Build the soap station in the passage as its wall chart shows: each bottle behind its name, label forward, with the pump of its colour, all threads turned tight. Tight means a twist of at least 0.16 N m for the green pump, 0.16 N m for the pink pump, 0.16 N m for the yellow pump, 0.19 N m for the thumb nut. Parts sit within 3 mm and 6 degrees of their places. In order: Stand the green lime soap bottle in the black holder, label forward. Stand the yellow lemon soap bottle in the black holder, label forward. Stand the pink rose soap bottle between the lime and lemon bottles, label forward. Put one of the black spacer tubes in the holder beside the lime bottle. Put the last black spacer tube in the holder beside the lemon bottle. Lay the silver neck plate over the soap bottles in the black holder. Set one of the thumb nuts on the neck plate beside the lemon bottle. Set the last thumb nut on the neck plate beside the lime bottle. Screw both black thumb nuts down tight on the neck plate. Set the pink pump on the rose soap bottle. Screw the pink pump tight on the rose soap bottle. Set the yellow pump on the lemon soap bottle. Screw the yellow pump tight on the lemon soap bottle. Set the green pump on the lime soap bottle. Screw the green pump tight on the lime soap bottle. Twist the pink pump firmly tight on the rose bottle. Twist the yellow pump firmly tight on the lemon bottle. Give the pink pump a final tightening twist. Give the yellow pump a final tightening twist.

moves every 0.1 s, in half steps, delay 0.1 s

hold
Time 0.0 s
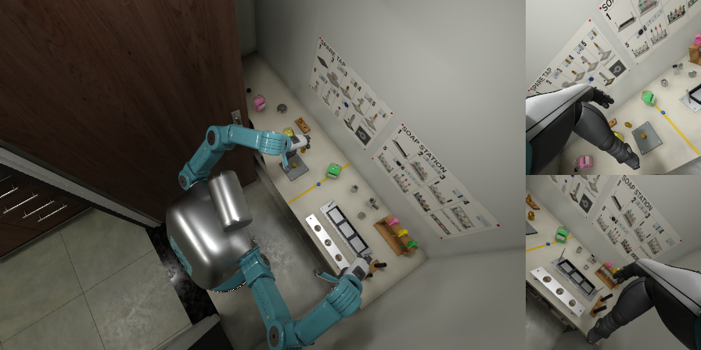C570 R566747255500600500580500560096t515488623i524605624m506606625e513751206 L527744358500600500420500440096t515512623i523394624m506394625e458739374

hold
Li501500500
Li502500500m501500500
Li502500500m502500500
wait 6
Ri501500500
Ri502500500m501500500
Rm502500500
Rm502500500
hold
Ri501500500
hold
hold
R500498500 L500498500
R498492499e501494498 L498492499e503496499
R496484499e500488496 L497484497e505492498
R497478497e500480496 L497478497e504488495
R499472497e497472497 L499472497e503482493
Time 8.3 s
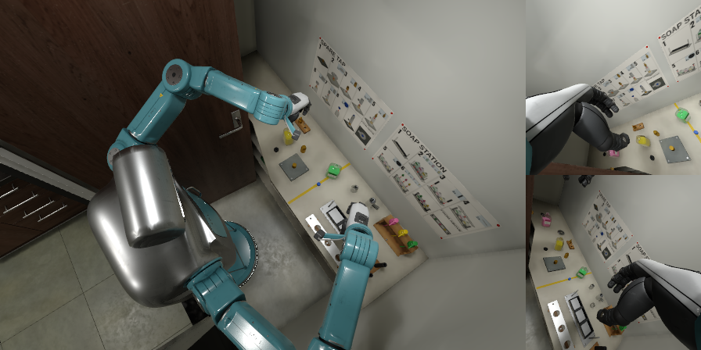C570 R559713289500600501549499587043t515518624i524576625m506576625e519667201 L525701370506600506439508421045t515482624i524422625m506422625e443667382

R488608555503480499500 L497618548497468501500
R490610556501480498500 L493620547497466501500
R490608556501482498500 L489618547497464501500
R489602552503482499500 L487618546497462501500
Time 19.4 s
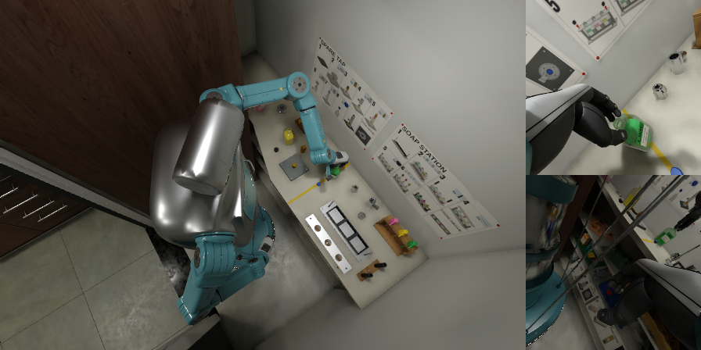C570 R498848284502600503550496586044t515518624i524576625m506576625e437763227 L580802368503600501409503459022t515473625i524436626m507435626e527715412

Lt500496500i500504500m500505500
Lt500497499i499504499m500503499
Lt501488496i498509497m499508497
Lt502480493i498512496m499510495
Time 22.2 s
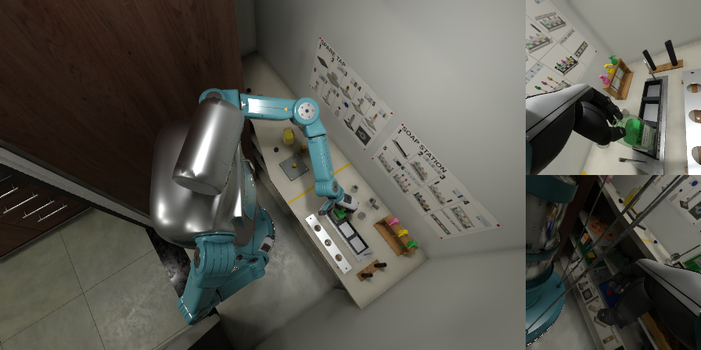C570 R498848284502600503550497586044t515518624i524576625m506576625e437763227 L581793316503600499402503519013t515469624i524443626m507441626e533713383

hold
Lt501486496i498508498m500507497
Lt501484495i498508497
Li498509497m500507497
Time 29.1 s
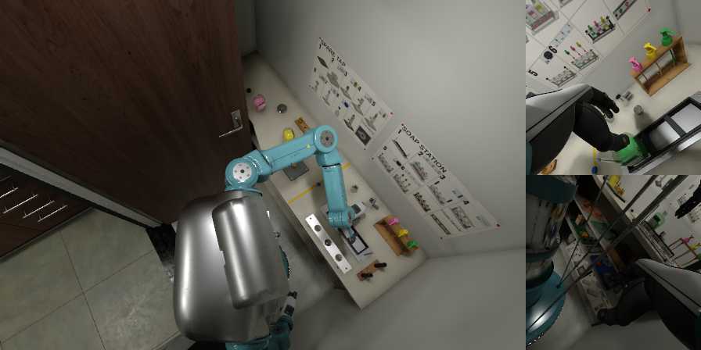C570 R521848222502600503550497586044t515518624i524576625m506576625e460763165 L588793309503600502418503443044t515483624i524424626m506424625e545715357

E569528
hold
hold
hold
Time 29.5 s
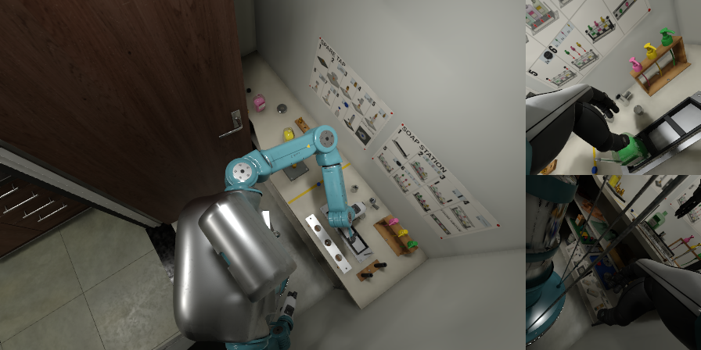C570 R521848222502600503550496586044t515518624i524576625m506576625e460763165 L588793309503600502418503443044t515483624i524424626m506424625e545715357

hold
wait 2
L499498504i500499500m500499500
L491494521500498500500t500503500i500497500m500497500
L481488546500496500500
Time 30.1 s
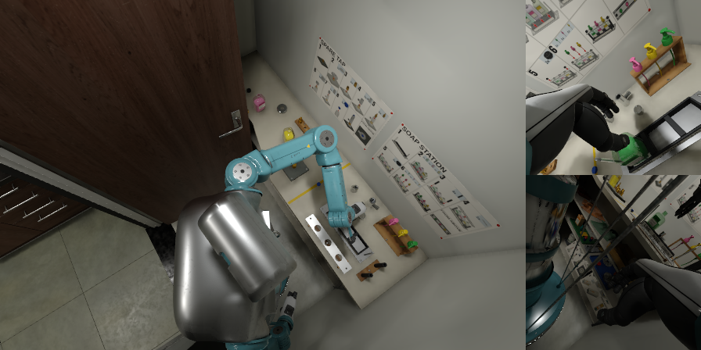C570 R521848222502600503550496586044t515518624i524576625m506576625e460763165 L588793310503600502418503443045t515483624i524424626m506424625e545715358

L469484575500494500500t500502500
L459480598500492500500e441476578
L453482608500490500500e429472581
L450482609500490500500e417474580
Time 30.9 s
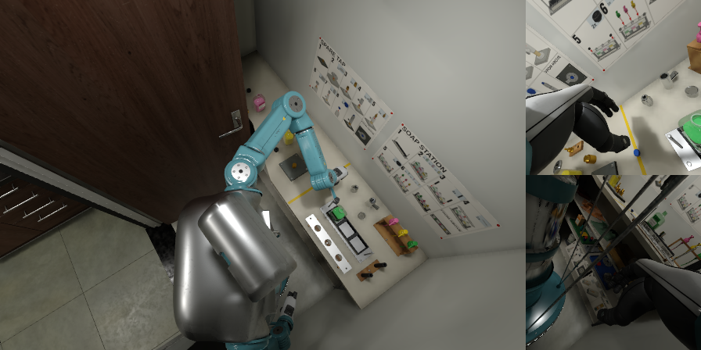C570 R521848222502600503550496586044t515518624i524576625m506576625e460763165 L572786348503600502425504434050t515486624i524421626m506421625e517707387

L442490607502488501500
L440492605502488501500
L438492604500488500500
L437494603500488500500
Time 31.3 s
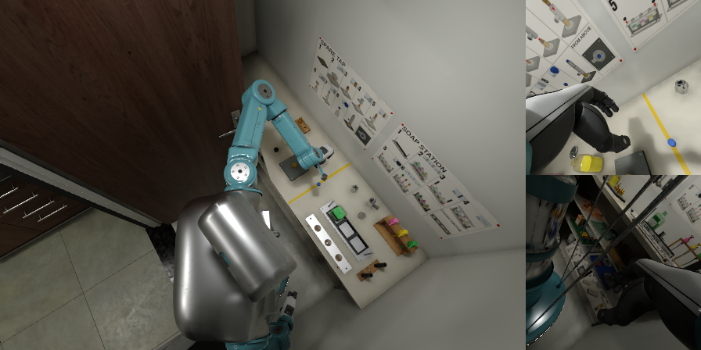C570 R521848222502600503550496586044t515518624i524576625m506576625e460763165 L558784374502600502432503427050t515486624i524421626m506421625e484705396

L437498603500486500500
L435502602500486500500e400498485
L432506599500486500500e408500481
L431510598502486501500e422500479
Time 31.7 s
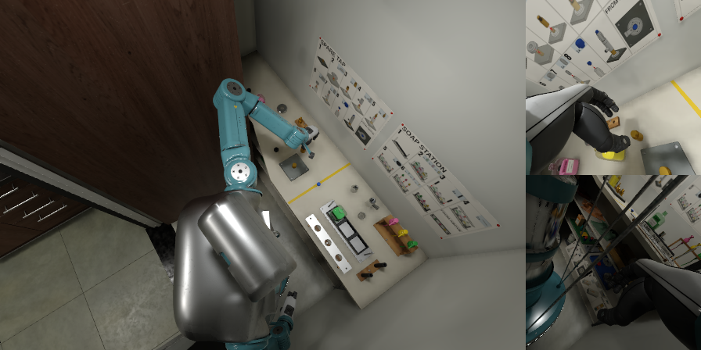C570 R521848222502600503550496586044t515518624i524576625m506576625e460763165 L546784393502600502438503422050t515486624i524421626m506421625e467704395

L433520595502486501500
L439530584500488500500
L458534556500492500500
L478534531
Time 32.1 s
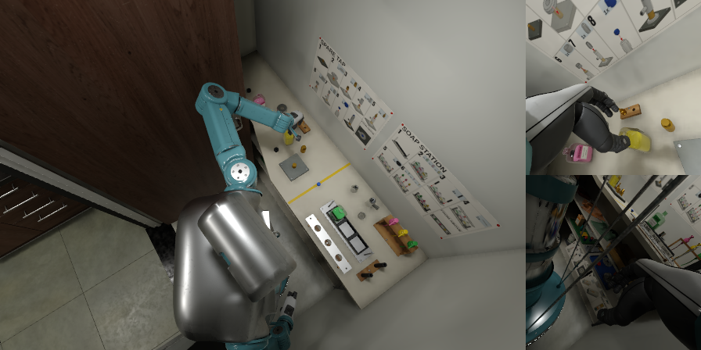C570 R521848222502600503550496586044t515518624i524576625m506576625e460763165 L532788413502600502446503416050t515486624i524421626m506421625e454704391

L493524512501498498500
L496512505
hold
hold
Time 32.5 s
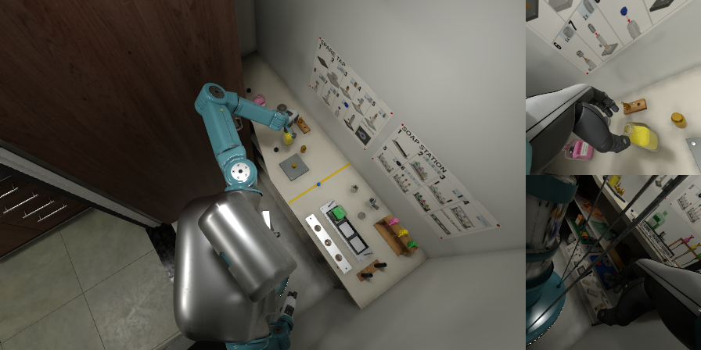C570 R521848222502600503550497586044t515518624i524576625m506576625e460763165 L528793417502600503448503415050t515486624i524421626m506421625e454704391

hold
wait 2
L500520500t500494500i500506500m500505500
L501540498t500488500i500511500m500511500
L501546498t500488500i500512500m500512500e539502512
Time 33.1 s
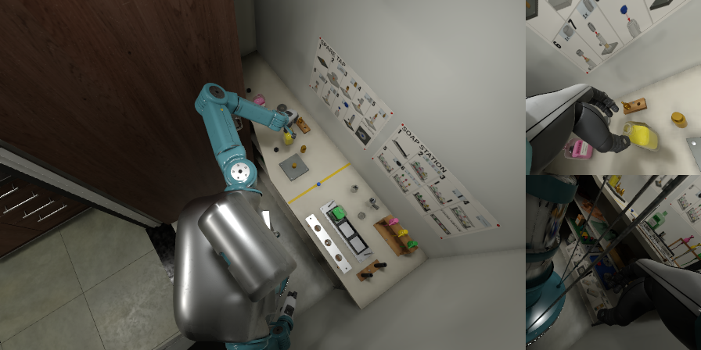C570 R521848222502600503550496586044t515518624i524576625m506576625e460763165 L528795417502600503448504415048t515485624i524422626m506422625e455705392

L500540500t500489500i500513500m500512500e539496512
L498524499t500490500i500511500m500512500
Lt500491500i500506500m500505500
L500500500t500497500i500504500m500505500
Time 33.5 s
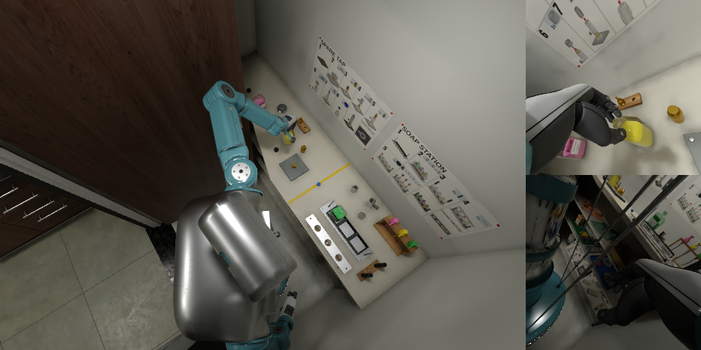C570 R521848222502600503550497586044t515518624i524576625m506576625e460763165 L529803417502600503448503415018t515470624i524438626m506437625e462705394

Lt501497499i499505499m500503499
Lt502486495i498510496m500509496
Lt503476490i497514494m500512493
Lt502478492i498511496m500510495
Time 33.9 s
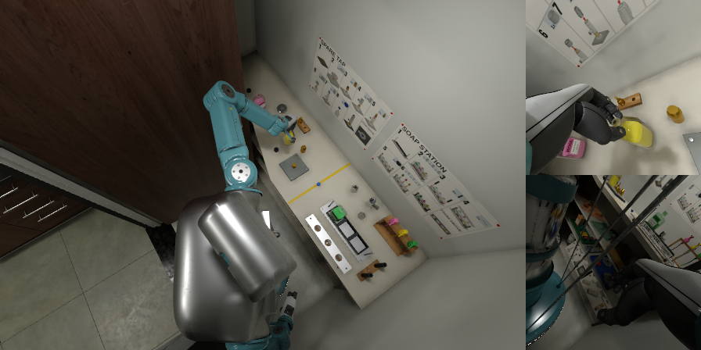C570 R521848222502600503550497586044t515518624i524576625m506576625e460763165 L529803417502600503448504415013t515468624i524441626m506440625e462705394

Li498512496m499510496
Lt502478492i497512496m499511496
L500496500t502479493
L500478500t502481493i497510496m499510495
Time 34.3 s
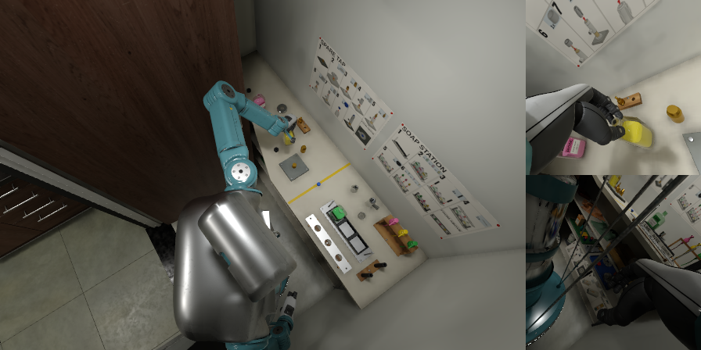C570 R521848222502600503550497586044t515518624i524576625m506576625e460763165 L529803417502600503448504415011t515468624i524442626m506441625e462705394

L500458497502502501500t502482494m499509496
L500448484502512501500t502483495i498509497
L502444466499524502500t502484495m500507497
L504444442499544502500
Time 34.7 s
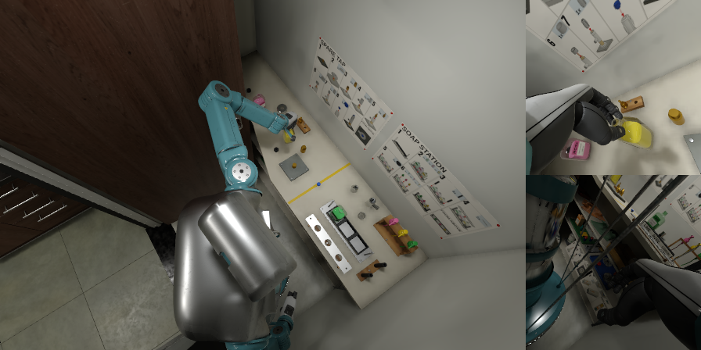C570 R521848222502600503550497586044t515518624i524576625m506576625e460763165 L528794415502600503443504418012t515468624i524442626m506441625e454701391

L509446421499560502500t502485495i499508497
L513450409499568502500
L517454404499570502500t501486495
L525460400499572502500
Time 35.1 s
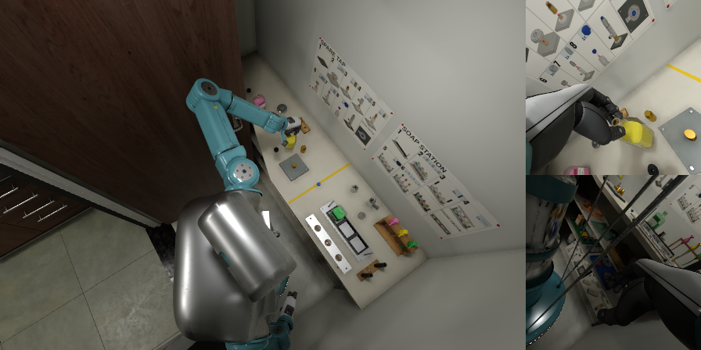C570 R521848222502600503550497586044t515518624i524576625m506576625e460763165 L530783398501600502413502450012t515468624i525442625m506441625e449692389

L529464398499572502500
L536466396499572502500t502483495
L540470394499570502500t502482494i497509497m500508496
L544474395499568502500t502481494
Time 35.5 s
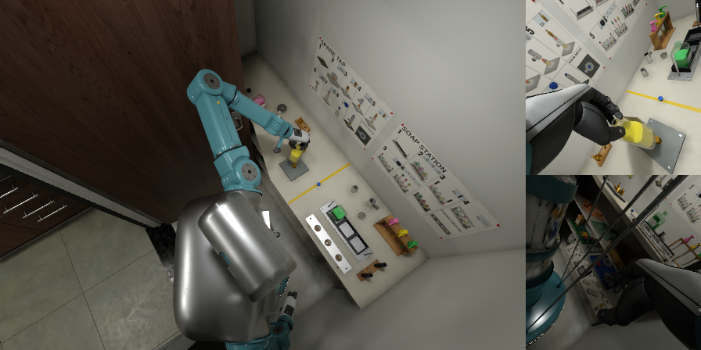C570 R521848222502600503550497586044t515518624i524576625m506576625e460763165 L537775376501600502400501501012t515468624i525442625m506441625e459682390

L549474396497568500500t502482494
L556478396497566500500e586504517
L559482396497562500500e568556523
L560484397497562500500
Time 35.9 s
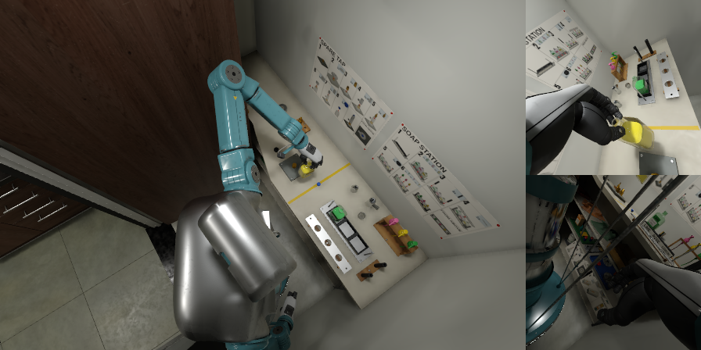C570 R521848222502600503550497586044t515518624i524576625m506576625e460763165 L546771356500600500410500543012t515468624i524441626m506441625e473680393

L561484400498560499500
L564488405497556498500
L567492408497552498500e601674465
L570496405498552499500e620644441
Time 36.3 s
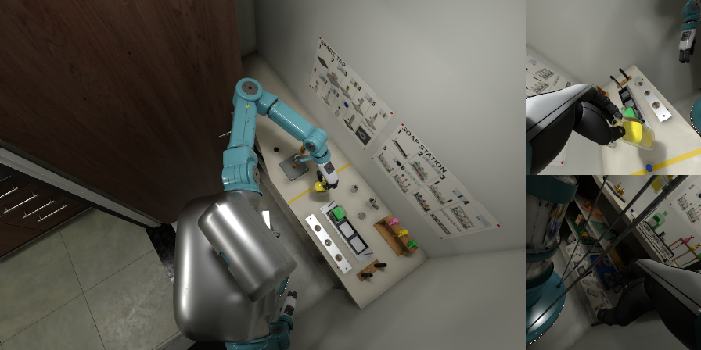C570 R521848222502600503550497586044t515518624i524576625m506576625e460763165 L561768332500600498441501581012t515468624i524441626m506441625e493719393

L573500404500552497500e631604425
L573506404498550499500e628570415
L573510407498548499500
L574516408500546497500
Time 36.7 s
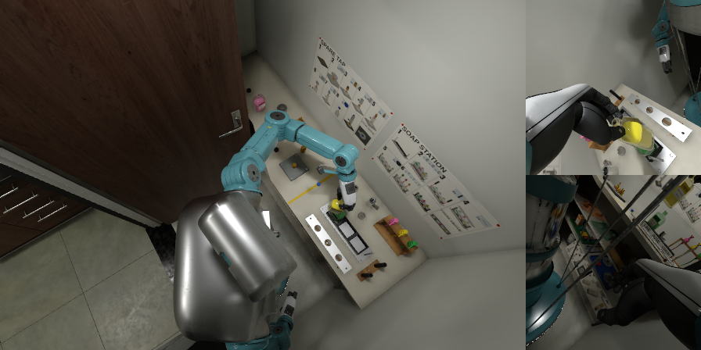C570 R521848222502600503550497586044t515518624i524576625m506576625e460763165 L574768315499600497471502596012t515468624i524441626m506441625e513735380

L575524411500544497500
L574536416498542499500
L572546422498538499500
L563562433500532497500
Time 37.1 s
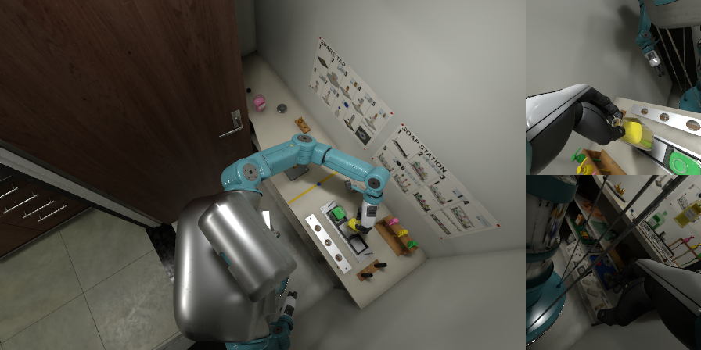C570 R521848222502600503550497586044t515518624i524576625m506576625e460763165 L590774296499600497504503600012t515468624i524441626m506441625e536738357

L552574447500526497500
L530570468500516497500
L514554486
L504536498501500498500
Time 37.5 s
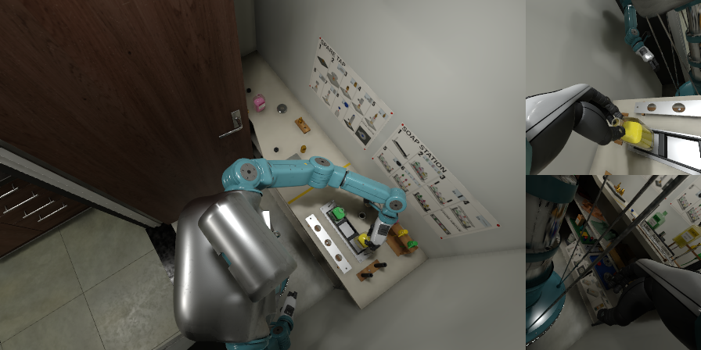C570 R521848222502600503550497586044t515518624i524576625m506576625e460763165 L601789283499600496524504597012t515468624i524441626m506441625e546737334

L503518500
hold
Lt501483495m499508497
hold
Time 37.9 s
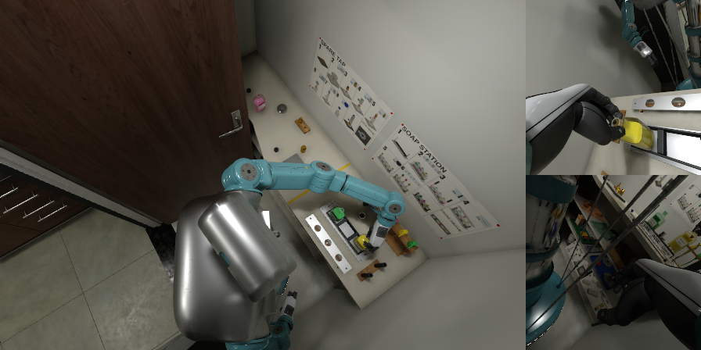C570 R521848222502600503550496586044t515518624i524576625m506576625e460763165 L601793283499600497524503597012t515468624i524441626m506441625e546737332

L499500502
hold
Lt501485495i499509497m500507497
Li499508497
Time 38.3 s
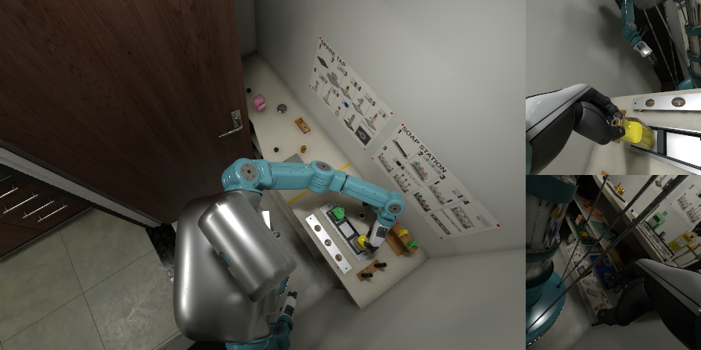C570 R521848222502600503550497586044t515518624i524576625m506576625e460763165 L601793283499600497524503597012t515468624i524442626m505441625e546737333

Lt501486496
L500500500
L498508499i498507498
L498520496497502500500
